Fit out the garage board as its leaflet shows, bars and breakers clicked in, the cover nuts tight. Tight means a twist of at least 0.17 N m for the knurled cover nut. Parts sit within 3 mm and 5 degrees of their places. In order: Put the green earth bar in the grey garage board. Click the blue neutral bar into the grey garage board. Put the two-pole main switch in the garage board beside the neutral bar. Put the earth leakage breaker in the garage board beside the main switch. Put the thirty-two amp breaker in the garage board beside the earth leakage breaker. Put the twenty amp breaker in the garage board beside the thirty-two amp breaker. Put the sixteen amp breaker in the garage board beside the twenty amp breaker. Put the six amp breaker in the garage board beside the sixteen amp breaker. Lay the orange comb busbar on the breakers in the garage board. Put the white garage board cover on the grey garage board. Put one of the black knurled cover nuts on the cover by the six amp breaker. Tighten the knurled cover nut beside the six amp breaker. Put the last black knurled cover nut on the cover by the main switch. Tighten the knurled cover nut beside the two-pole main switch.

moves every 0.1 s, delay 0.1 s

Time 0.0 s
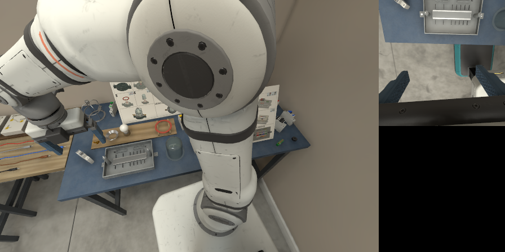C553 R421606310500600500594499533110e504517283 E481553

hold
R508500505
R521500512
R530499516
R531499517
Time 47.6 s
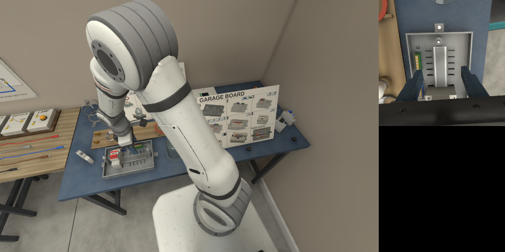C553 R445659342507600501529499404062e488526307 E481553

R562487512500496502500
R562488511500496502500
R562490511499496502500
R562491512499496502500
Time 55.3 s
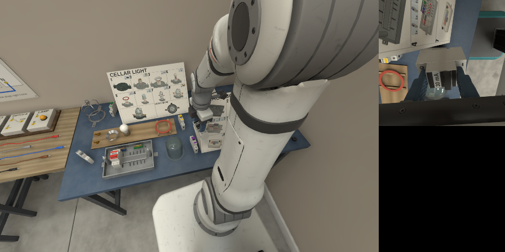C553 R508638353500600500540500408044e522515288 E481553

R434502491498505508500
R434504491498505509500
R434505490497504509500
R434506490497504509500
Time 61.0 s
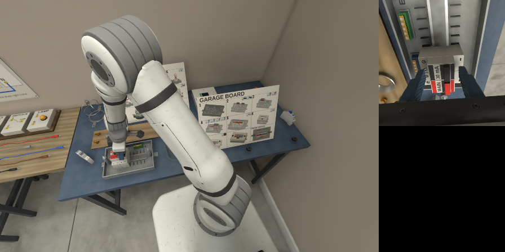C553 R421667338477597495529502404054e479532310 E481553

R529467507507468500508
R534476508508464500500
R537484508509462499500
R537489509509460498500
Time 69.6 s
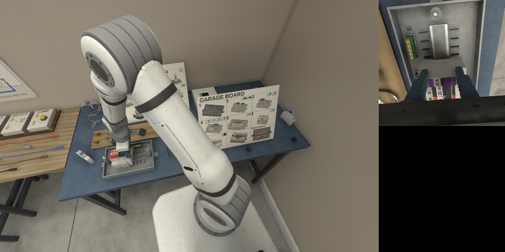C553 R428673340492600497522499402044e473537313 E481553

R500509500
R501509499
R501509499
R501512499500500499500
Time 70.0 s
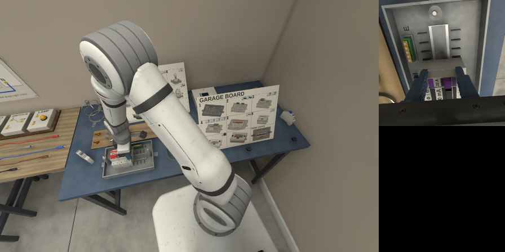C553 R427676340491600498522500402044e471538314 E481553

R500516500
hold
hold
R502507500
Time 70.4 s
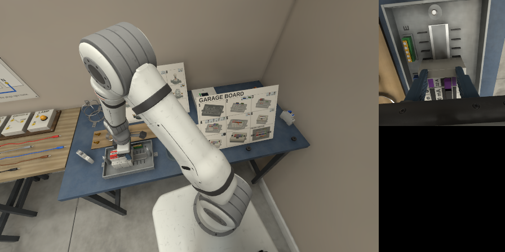C553 R427676340491600498522500402044e470539315 E481553

R501499500
R501498500
R501497500
hold
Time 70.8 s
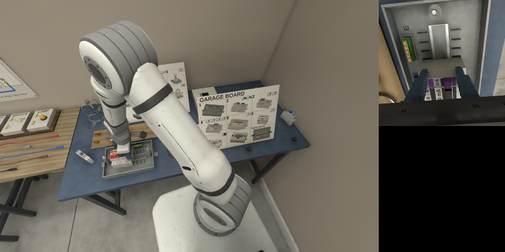C553 R428676340491600498522500402044e472538314 E481553

hold
R501498500
R501499500500500499510
hold
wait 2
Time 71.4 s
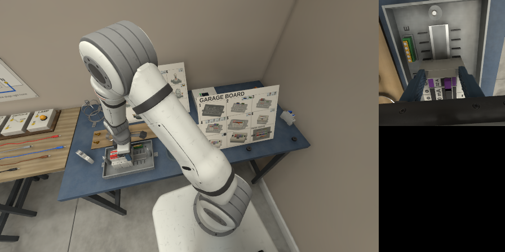C553 R428676340492600498522500402054e472538314 E481553

hold
hold
R501494500
R502486500
R511476501500501500500
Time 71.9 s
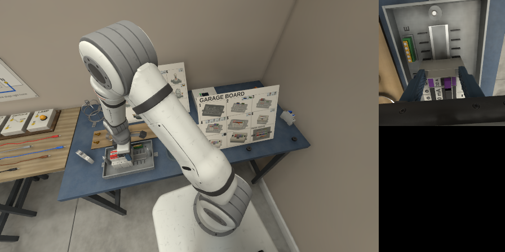C553 R428674340492600498522500402054e474536312 E481553

R523470503
R541472506500502500500
R555478509499502500508
R561481510499503499500
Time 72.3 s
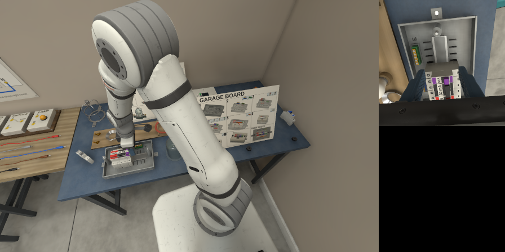C553 R438664341492600498520500402054e484529309 E481553

R562482510500503498500
R562482510501502498500
R563481510501502497500
R563481511500502496500
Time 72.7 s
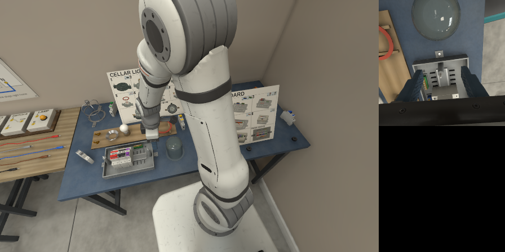C553 R465656345493600498516500401062e502521305 E481553

R563482511500502496500
R563484511501501496500
R564486511501500496500
R565490511
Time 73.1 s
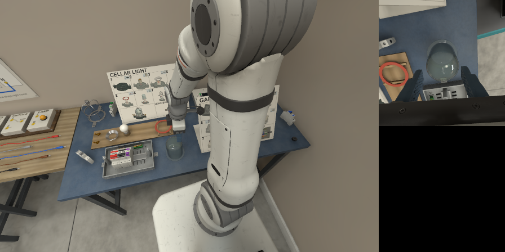C553 R495647351498600499514500401062e518516295 E481553

R565494512500499498500
R565498511501498498500
R565501511501497498500
R566504510500497498500
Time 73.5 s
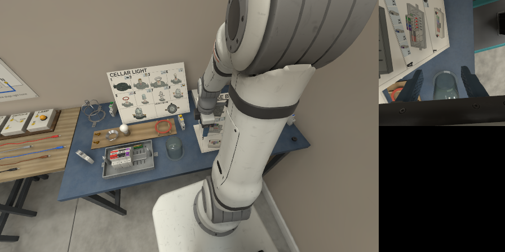C553 R523645355499600500516500401062e525516295 E481553

R566506511500496499500
R565507511500495499500
R565507510500495499500
R566508510500494499500
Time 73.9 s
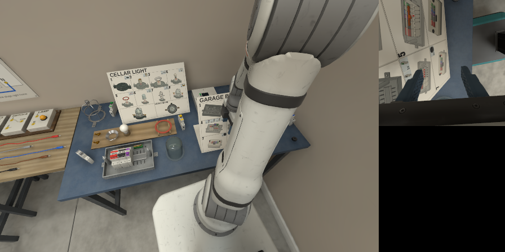C553 R551647359499600500522500402062e534519303 E481553

R566508510500493498500
R566508510500493498500
R565507510500494499500
R565506510500494499500
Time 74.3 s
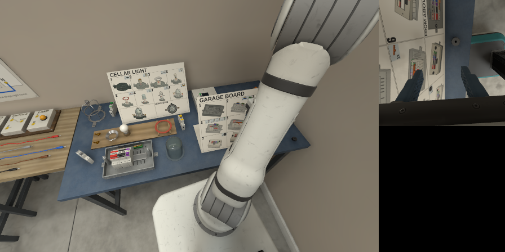C553 R575650363500600500530500405062e544522310 E481553

R566505511500494499500
R565504512500494499500
R565504514500495499500
R563504519500496499500
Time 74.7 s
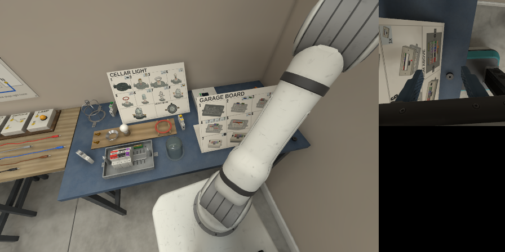C553 R603652367500600500539500408062e559530317 E481553

R560504525
R555507533500499500500
R550509540
R543512547
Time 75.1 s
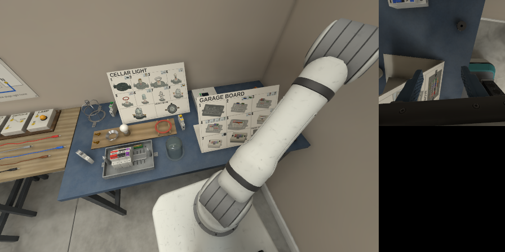C553 R632654380499600499542500409062e578547328 E481553

R535515550501501499500
R526518545
R518519536501501499500
R510518521
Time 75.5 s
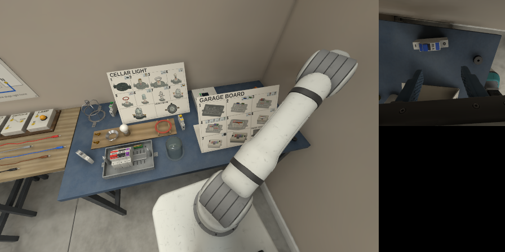C553 R646660399500600500541500409062e587568340 E481553

R504514510
R501507503
R500503501
hold
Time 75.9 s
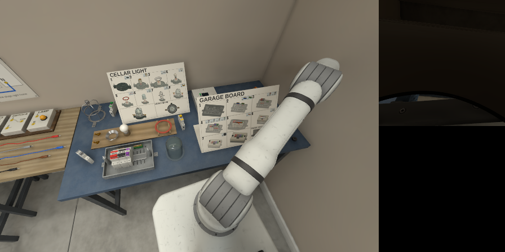C553 R648665403500600500541500409062e588572342 E481553

hold
hold
R500505501
R500512501500501500500
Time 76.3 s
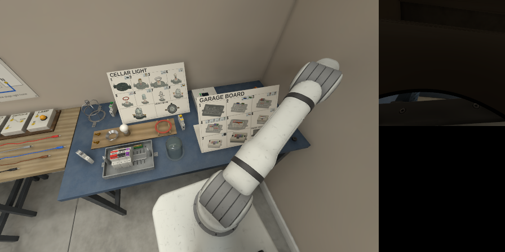C553 R648666404501600500541500409062e588572342 E481553

R501521501
R501526501
R501523501
R500516500500500500471
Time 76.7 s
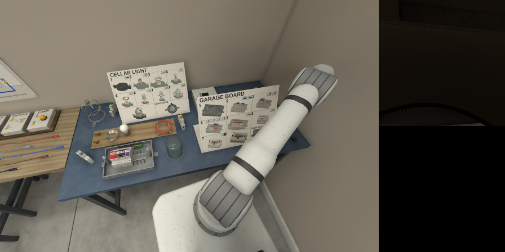C553 R648676404500600500540500408062e590578343 E481553

R499508499
R500503500
hold
R500500500
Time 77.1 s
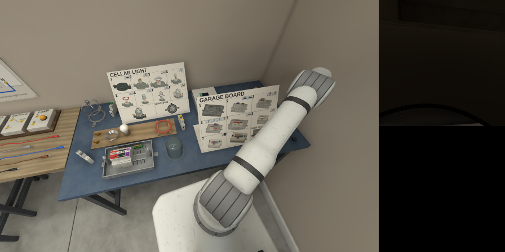C553 R648678404500600500540500408044e590579344 E481553

hold
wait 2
R500493499
R499485497500499500500
R497473489500496500500
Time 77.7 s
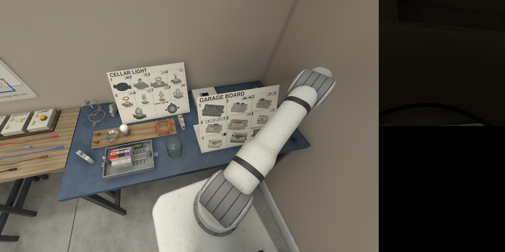C553 R648677404500600500540500408044e590579343 E481553

R494463479500493500500
R488457468500490500500
R482456461499487500500
R474460458499486500500
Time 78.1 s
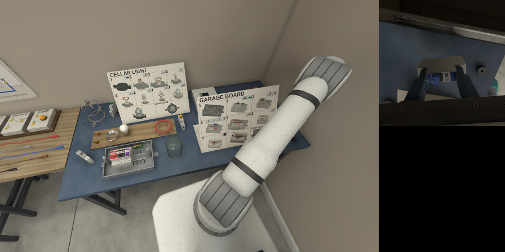C553 R644660393501600500551500414044e584557333 E481553

R467465458499486501500
R458472461499486501500
R451478465500487500500
R445484471500487500500
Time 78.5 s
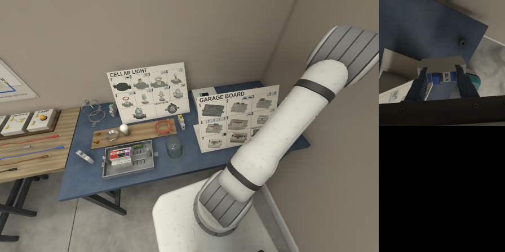C553 R628647376501600500568500427044e569536320 E481553

R441489476499486501500
R439493482499485501500
R438495486499484500500
R437497489500483500500
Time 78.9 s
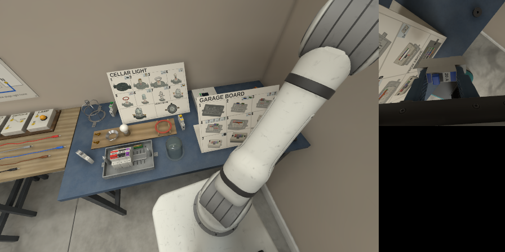C553 R606643367501600500580500441044e557527312 E481553

R436498491500483501500
R436499493499482501500
R436499494499481501500
R436498494500481501500
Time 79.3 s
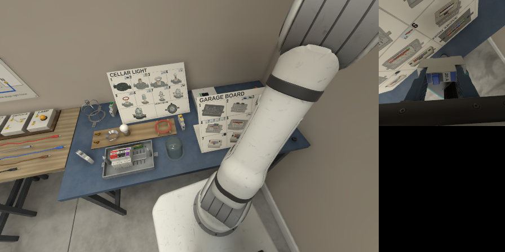C553 R579642362501600500593499463044e542520305 E481553

R437498494500480501500
R437498494500479501500
R437498494500478501500
R437497493500478501500
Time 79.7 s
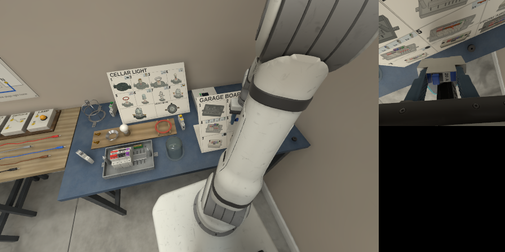C553 R548641359501600500600499497044e529516295 E481553

R438497492500477501500
R438497491500476501500
R438498491500476501500
R438498491499475501500
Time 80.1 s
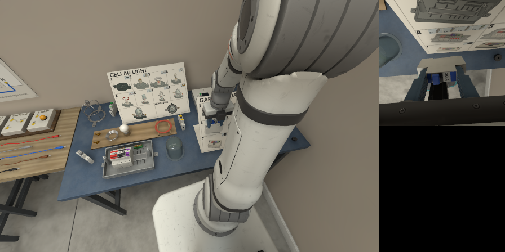C553 R525640355501600500596499527044e525515290 E481553

R439499492499474501500
R439500492500473501500
R439501491500473501500
R440502491500472501500
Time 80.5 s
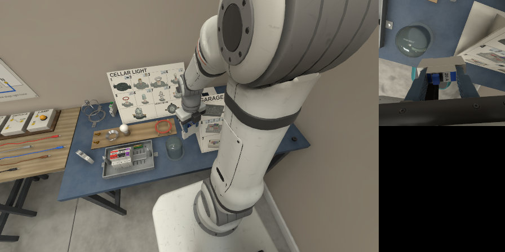C553 R496640351501600500576499565044e519516290 E481553

R440503491499472501500
R440504491499472501500
R440506491500471501500
R441507491500471501500
